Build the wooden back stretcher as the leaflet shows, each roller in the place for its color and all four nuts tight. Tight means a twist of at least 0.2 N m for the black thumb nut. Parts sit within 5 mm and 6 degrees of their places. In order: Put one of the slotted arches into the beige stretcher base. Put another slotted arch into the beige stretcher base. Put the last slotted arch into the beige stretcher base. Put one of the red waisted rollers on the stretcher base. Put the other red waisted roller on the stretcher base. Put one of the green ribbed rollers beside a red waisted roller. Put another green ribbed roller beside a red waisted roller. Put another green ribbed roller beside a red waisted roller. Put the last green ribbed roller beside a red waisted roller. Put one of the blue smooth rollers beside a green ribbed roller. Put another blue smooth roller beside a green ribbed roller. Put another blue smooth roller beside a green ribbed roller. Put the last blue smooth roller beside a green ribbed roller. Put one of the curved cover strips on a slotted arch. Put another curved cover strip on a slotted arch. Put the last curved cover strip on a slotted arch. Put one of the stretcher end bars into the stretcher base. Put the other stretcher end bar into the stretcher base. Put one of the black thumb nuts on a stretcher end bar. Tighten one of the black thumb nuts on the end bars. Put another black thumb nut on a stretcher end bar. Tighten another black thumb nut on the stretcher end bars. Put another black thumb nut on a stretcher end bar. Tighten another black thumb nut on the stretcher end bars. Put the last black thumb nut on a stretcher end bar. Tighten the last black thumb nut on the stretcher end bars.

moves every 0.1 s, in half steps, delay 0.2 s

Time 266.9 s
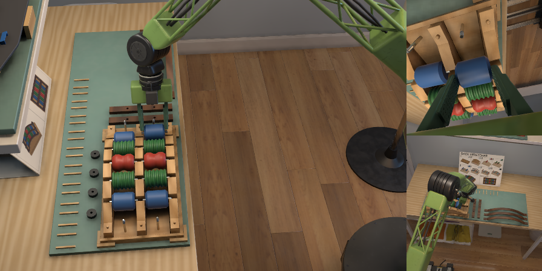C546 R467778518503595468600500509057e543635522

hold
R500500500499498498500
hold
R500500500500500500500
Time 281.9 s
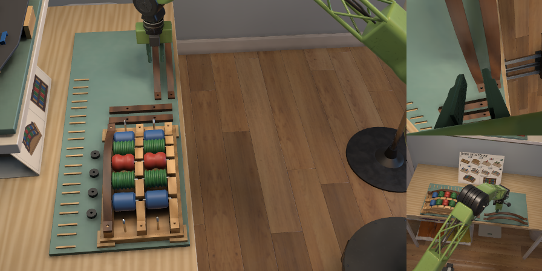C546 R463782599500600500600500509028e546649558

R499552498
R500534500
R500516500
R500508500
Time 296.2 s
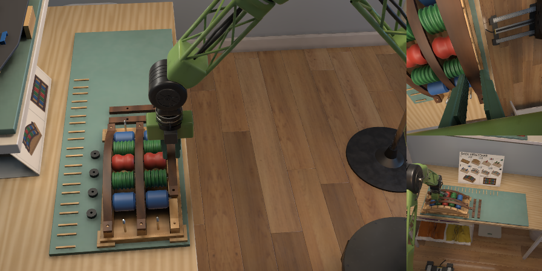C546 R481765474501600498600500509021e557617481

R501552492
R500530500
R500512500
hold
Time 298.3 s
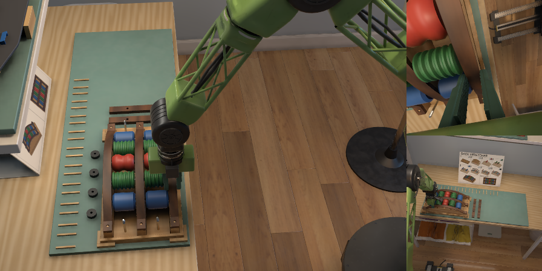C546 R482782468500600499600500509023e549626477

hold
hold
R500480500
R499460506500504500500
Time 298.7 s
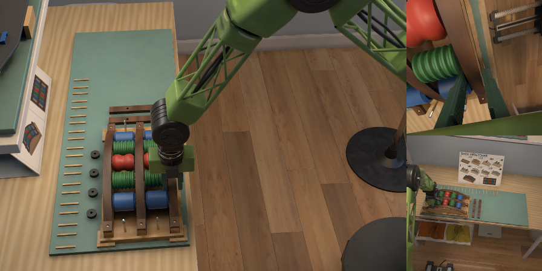C546 R482782468500600499600500509028e549626477

R492450533500516500500
R483454562500530500500
R477470584500540500500
R474488596500544500500
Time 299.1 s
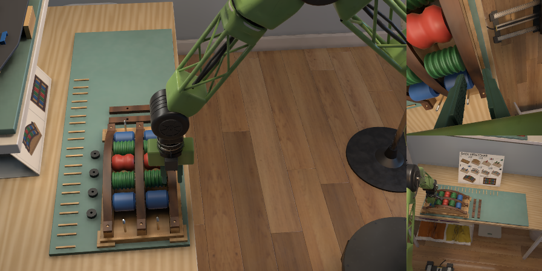C546 R480774473500600500600500501028e554620483

R470500601500548500500
R473500602500550500500
R474500599502552499500
R473502602502552499500
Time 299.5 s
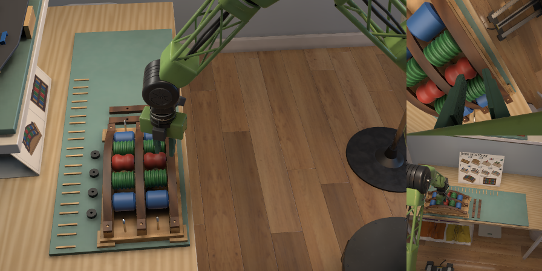C546 R475771492500600499596500470028e552621493

R472502600501554502500
R474504599501554502500
R474510599502552499500
R474518599502552499500
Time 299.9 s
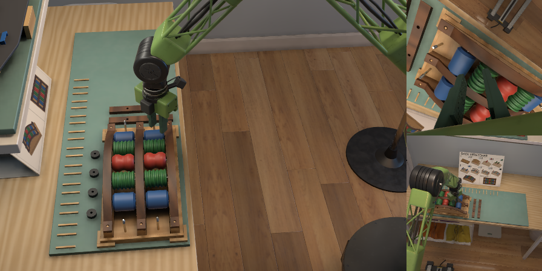C546 R469771514500600500576500435028e550625507

R474530596501552502500
R476542589501548502500
R480556577500544500500
R484568559500540500500
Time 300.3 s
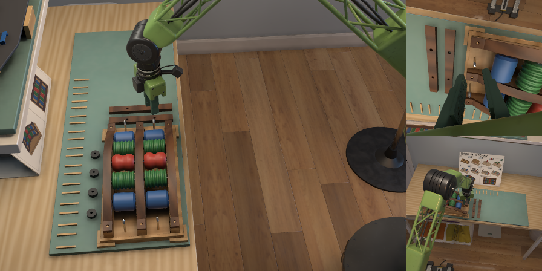C546 R463777539500600500539500408028e544635523

R489570536501532502500
R496560518501524502500
R499534506
hold
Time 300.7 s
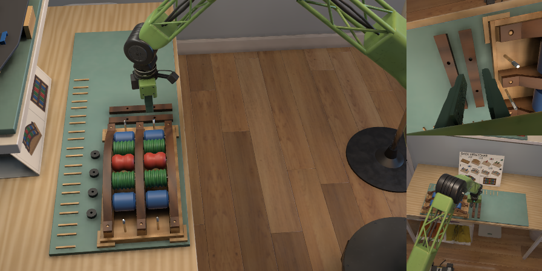C546 R460791550500600500512500401028e538646530

R500500500500500500500
hold
R500504500500500500509
R500522497
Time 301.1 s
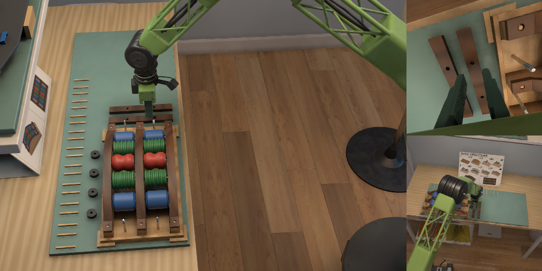C546 R460794550500600500509500400028e537647530

R499540498
R500542500
R500528500
R500514500
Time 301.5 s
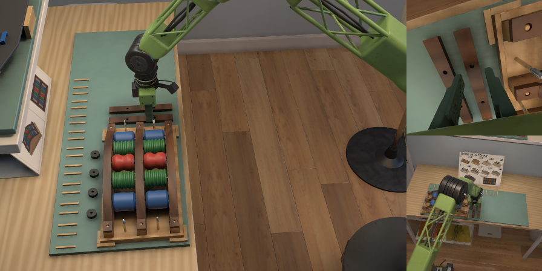C546 R460800550500600500509500400037e534651531

hold
hold
hold
hold
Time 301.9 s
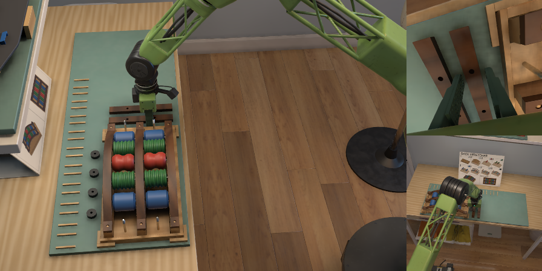C546 R460803550500600500509500400037e534652531

R500500500500500500476
hold
hold
hold
hold
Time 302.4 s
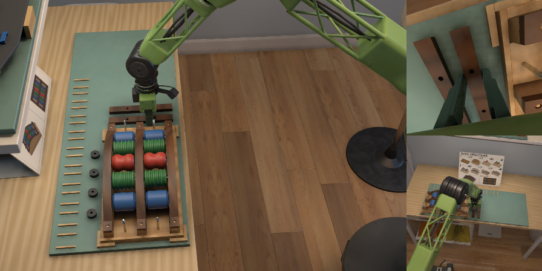C546 R460803550500600500509500400024e534652531

hold
hold
hold
R500480500
R500458500
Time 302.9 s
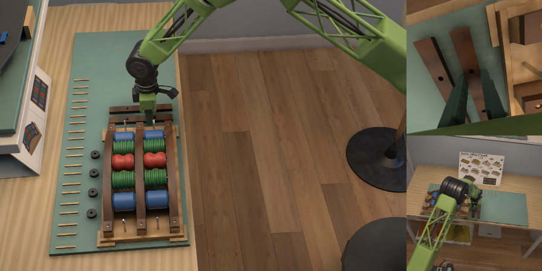C546 R460803550500600500509500400023e534652531

R501438494
R501428487
R503424473
R502434459
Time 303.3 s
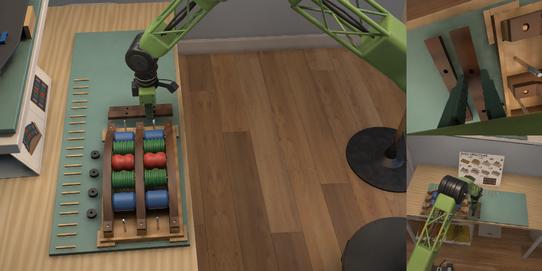C546 R460792549500600500509500400023e538644529

R503456443
R504478438
R503502450
R500518470
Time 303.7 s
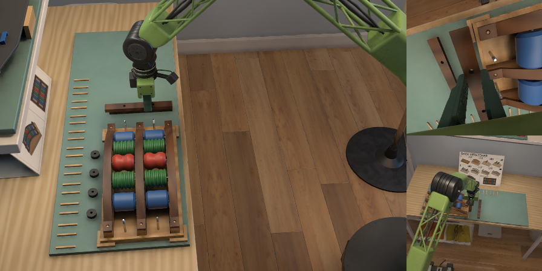C546 R460780541500600500509500400023e542637523

R499516486500500500500
R501508494
hold
hold
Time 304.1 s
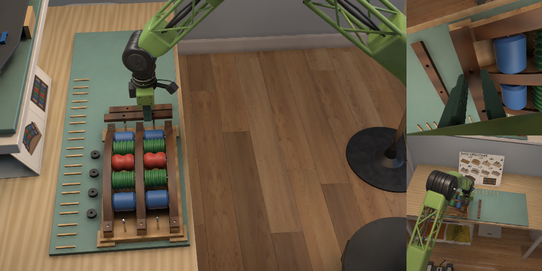C546 R461782533500600500509500400023e541637519

hold
hold
R500504500
R500508500498500501500
R500510500
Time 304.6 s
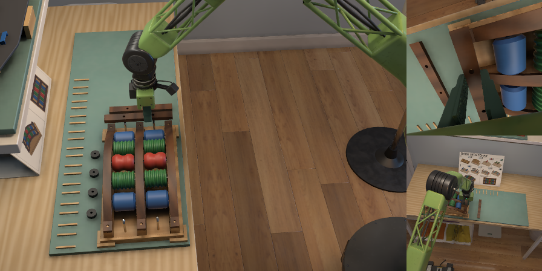C546 R461783533500600500509500400023e541637518

R500510500
R500510500
R500510500
R500510500
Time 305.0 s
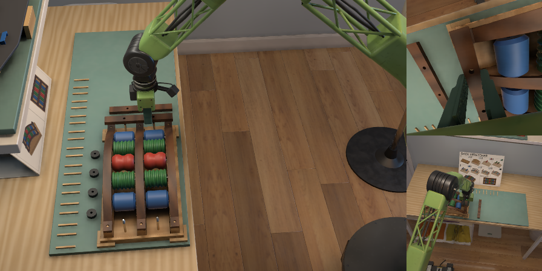C546 R461785533500600500509500400023e540639519

R500510500
R500508500
R500508500
R500510500
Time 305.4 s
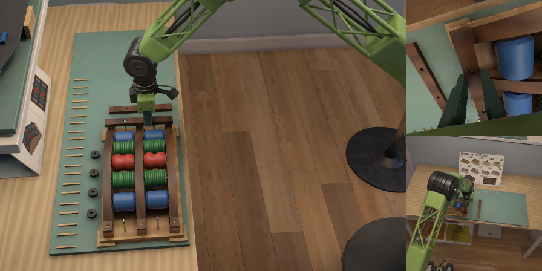C546 R461787533500600500509500400023e539640519

R500512500
R500510500
R500510500
hold
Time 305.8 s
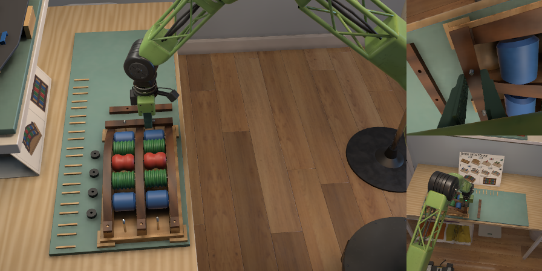C546 R461790533500600500509500400023e538641519

hold
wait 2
R500504500500500500514
hold
R500502500
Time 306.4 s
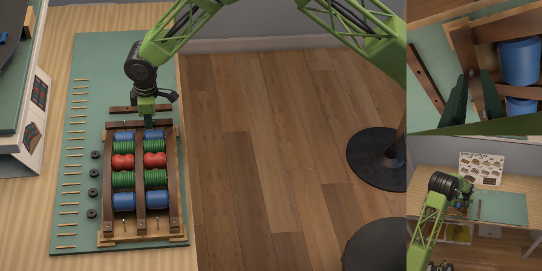C546 R461790533500600500509500400024e538642519

hold
hold
hold
R500482500
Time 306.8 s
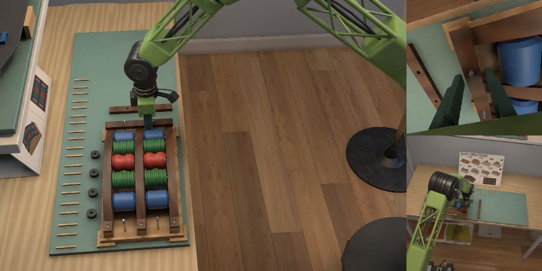C546 R461790533500600500509500400037e538642519

R499462506
R498454531
R496460562
R493482585
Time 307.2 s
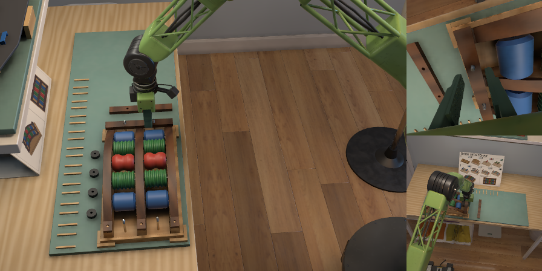C546 R461785534500600500509500400037e539639519

R493504592
R492530588502500499500
R495542574
R496552548
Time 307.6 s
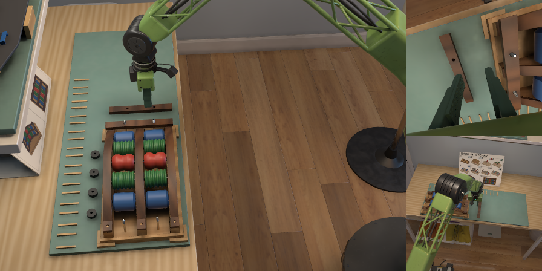C546 R459783553500600500509500400037e542640529

R499552526
R499532508
hold
hold
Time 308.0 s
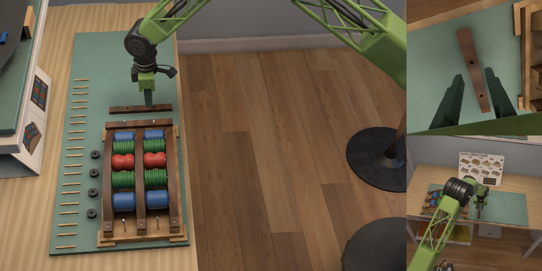C546 R459794562501600500509500400037e537649538

hold
R500522500
R500542500
R500544500
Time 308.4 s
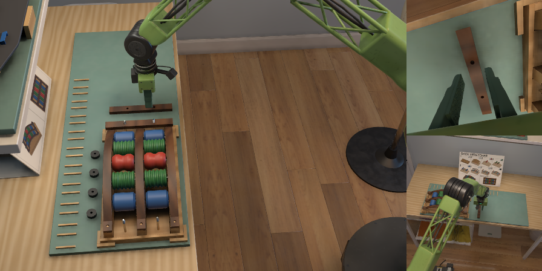C546 R459794562500600500509500400037e537649538

R503530500
hold
R500504500
hold
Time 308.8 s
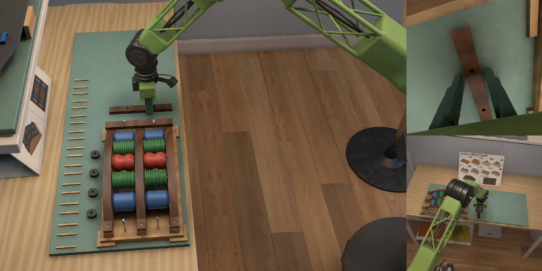C546 R459802562500600500509500400037e534655539

hold
R500500500500500500476
hold
hold
hold
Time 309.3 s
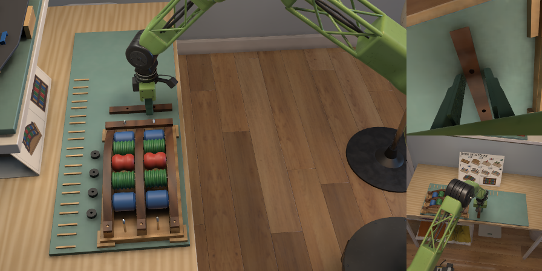C546 R459802562500600500509500400024e534655539

hold
hold
hold
hold
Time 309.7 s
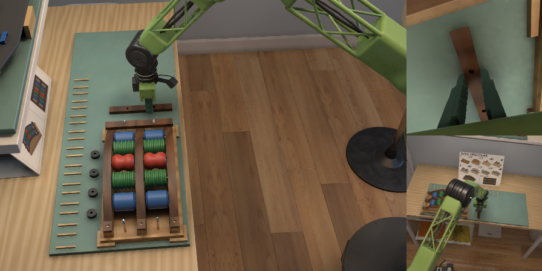C546 R459802562500600500509500400023e534655539

R500482500
R500458497
R502428489
R501410477
R504408455
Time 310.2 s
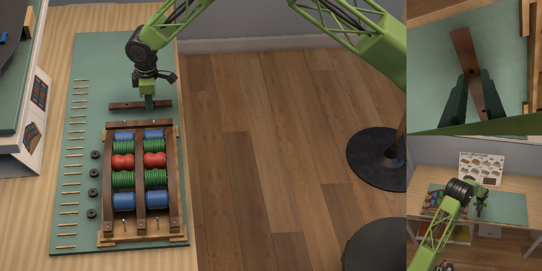C546 R459796562500600500509500400023e536652538

R506422434
R507440415
R508454407
R510468398
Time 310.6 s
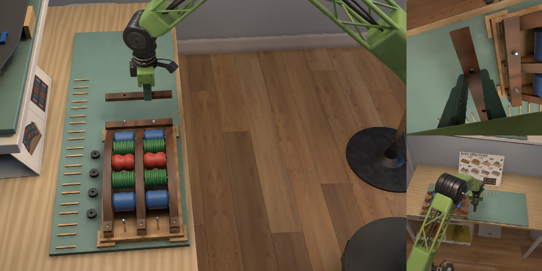C546 R460776548500600501509501400023e544636527

R509476397
R509486394
R509490394
R509496394
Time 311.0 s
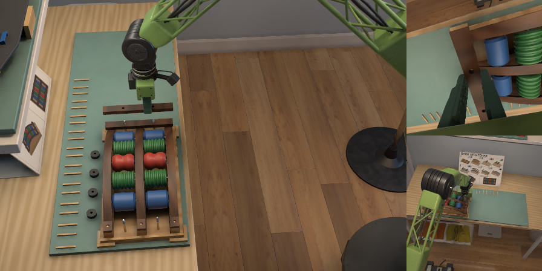C546 R462771528500600501509501400023e546630516

R509498394
R509500394
R511500393
R509500394
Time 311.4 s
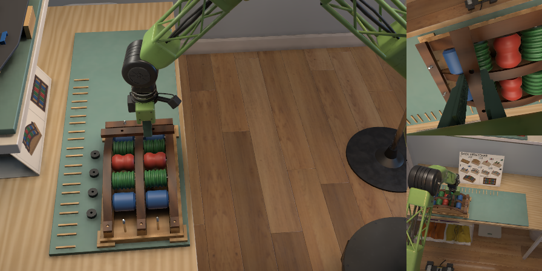C546 R464770501500600501509501400023e547627498

R509500394
R509500394
R511500393
R512502394
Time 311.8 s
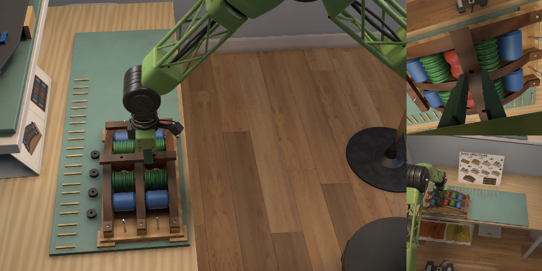C546 R466770480500600501509501400023e548626487

R510508396
R508524402
R506538414
R504548445
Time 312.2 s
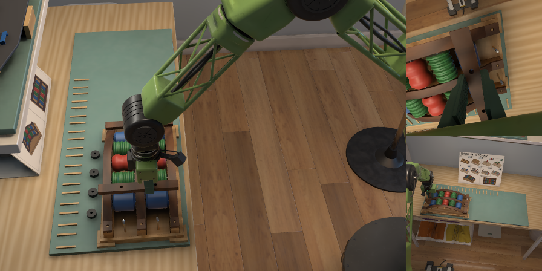C546 R468773454500600501509501400023e549628469

R504550475
R501534492
R500514497
R500504500
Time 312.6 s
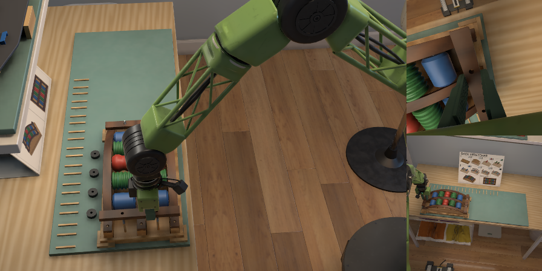C546 R469782446500600501509501400023e546633464

hold
R500500500
hold
R500500500
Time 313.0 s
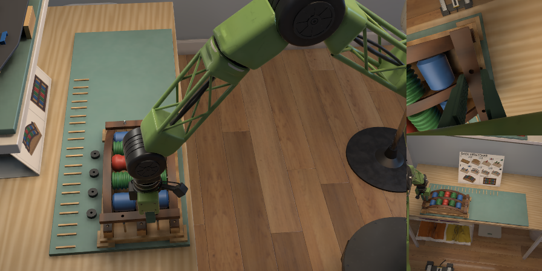C546 R469783446500600500509500400023e545634463

R500504500
R500508500501500502500
R500510500
R500510500
R501510502
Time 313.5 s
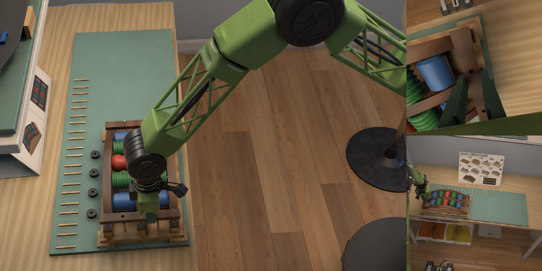C546 R469784446500600501509501400023e544635463

R501510502
R500510500
R500510500
R500510500
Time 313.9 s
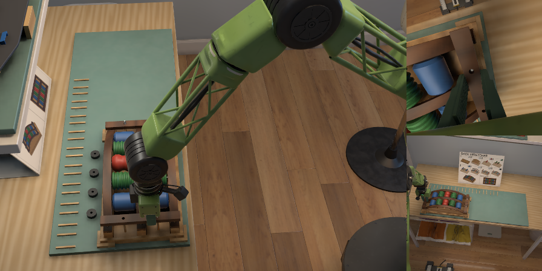C546 R469786446500600501509501400023e544636463

R500510500
R500510500
R500510500
R500510500
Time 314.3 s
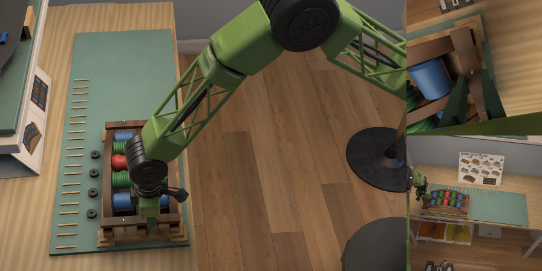C546 R469788446500600501509501400023e543637463

R500510500
hold
hold
R500500500
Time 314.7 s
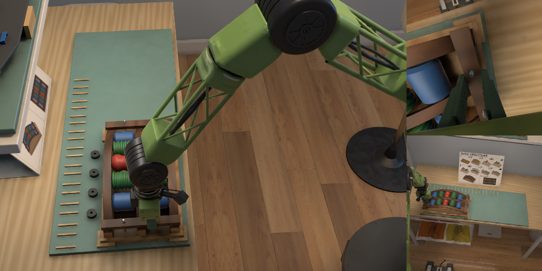C546 R469790446500600501509501400023e542638462

hold
hold
hold
R500500500500500500514
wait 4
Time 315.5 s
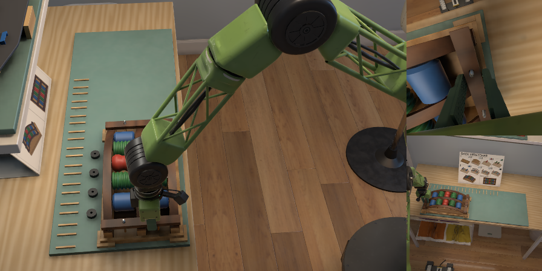C546 R469790446500600501509501400037e542638462

hold
R500484500
R496464501
R475442506
R451434514
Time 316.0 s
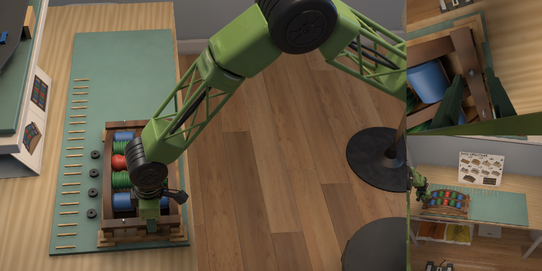C546 R469789446500600501509501400037e542637462

R425450520
R408476523
R397496526
R396504527
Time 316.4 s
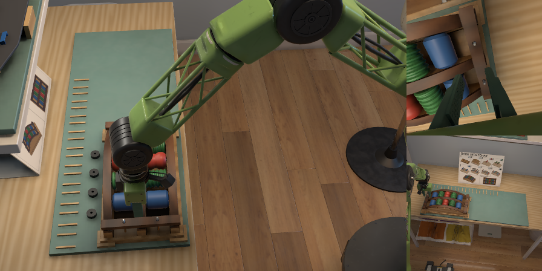C546 R456776450500600501509501400037e541638467

R397514526
R402528525
R412544522498500501500
R426558517
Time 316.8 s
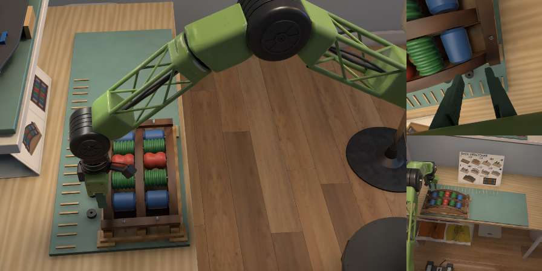C546 R436776455500600501509501400037e532650470

R451566511
R476560508
R492536503
hold
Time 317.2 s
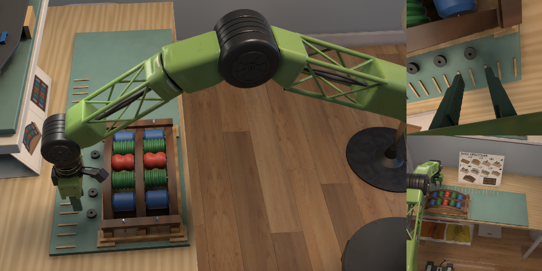C546 R421788459501600500509500400037e521670473

hold
hold
R524506502
R545512504
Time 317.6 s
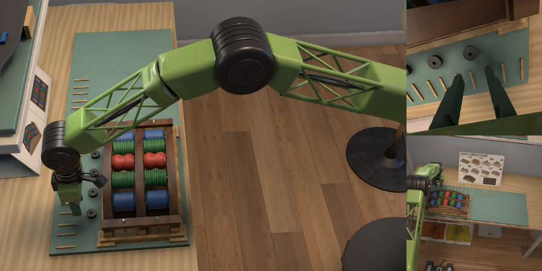C546 R420792459500600500509500400037e520673473

R540524503
R521542502
R508542501
R504528499
